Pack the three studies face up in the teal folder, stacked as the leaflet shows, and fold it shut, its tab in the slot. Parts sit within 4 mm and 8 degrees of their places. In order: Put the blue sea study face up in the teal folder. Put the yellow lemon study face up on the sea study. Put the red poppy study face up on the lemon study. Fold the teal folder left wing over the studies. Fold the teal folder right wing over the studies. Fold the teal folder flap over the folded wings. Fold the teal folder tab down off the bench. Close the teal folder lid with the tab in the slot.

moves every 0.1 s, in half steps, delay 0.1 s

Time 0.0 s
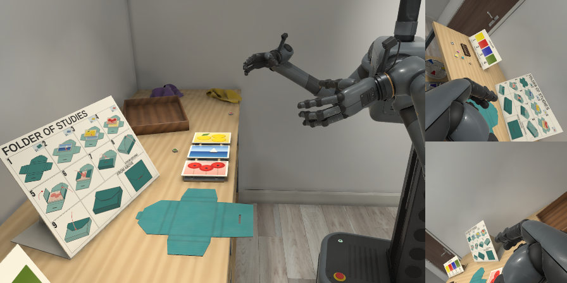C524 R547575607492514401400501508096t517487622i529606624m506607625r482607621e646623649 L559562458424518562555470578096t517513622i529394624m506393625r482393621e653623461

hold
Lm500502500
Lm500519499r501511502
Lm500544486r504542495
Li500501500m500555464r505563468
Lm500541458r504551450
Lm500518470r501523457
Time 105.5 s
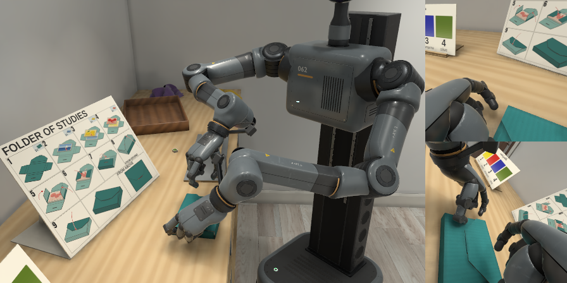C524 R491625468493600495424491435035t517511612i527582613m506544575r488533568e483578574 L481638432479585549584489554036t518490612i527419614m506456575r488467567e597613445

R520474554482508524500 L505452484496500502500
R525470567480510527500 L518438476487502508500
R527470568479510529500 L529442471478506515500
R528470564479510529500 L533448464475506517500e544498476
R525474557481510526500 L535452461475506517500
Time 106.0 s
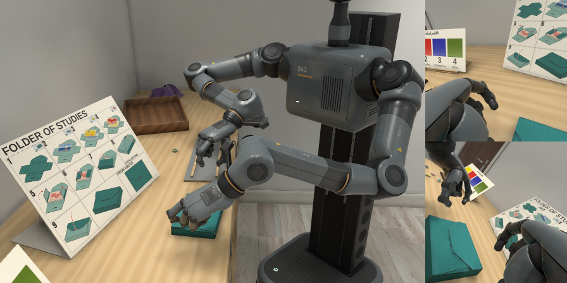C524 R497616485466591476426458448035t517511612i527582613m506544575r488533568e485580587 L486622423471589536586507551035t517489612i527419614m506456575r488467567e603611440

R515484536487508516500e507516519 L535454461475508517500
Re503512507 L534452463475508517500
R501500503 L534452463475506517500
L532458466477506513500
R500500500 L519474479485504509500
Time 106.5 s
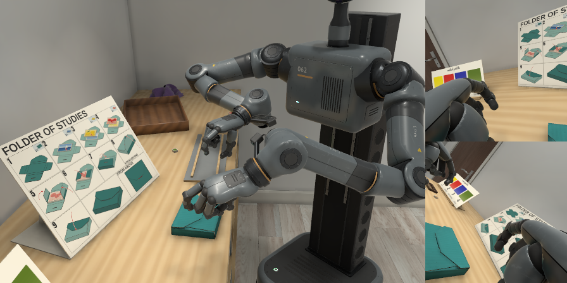C524 R498614488461588474426453451035t517511612i527582613m506544575r488533568e486582590 L494611413460590518586529542035t517489612i527419614m506456575r488467567e615611436

L506492494
hold
hold
L500500500
hold
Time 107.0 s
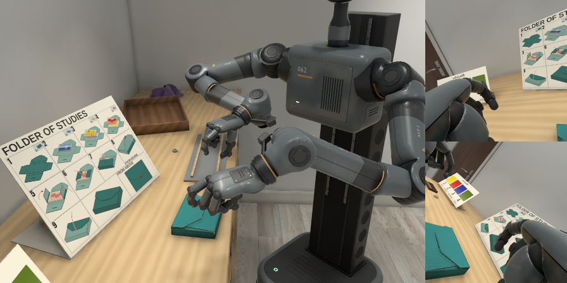C524 R498614488461588474426453451035t517511612i527582613m506544575r488533568e486582590 L495610412459590516586532541035t517489612i527419614m506456575r488467567e616611435

R502500501
R502500501
hold
L502498501
hold
L500500500
hold
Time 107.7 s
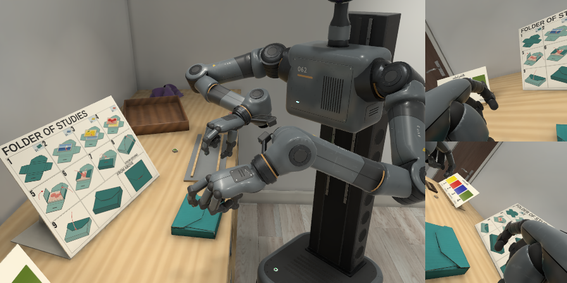C524 R498614488461588474426453451035t517511612i527582613m506544575r488533568e486582590 L495610413459590516586532541035t517489612i527419614m506456575r488467567e616611435

hold
hold
hold
hold
hold
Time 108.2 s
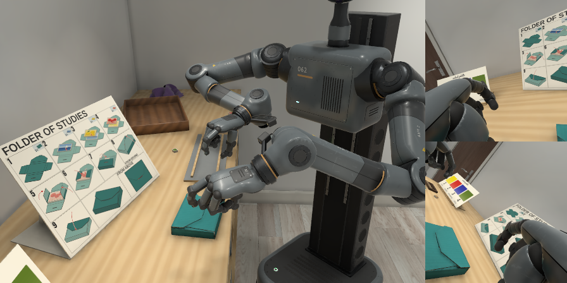C524 R498614488461588474426453451035t517511612i527582613m506544575r488533568e486582590 L495610413459590516586532541035t517489612i527419614m506456575r488467567e616611435

hold
hold
hold
hold
hold
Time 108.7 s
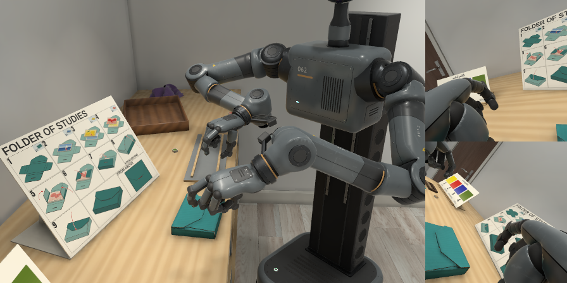C524 R498614488461588474426453451035t517511612i527582613m506544575r488533568e486582590 L495610413459590516586532541035t517489612i527419614m506456575r488467567e616611435

done
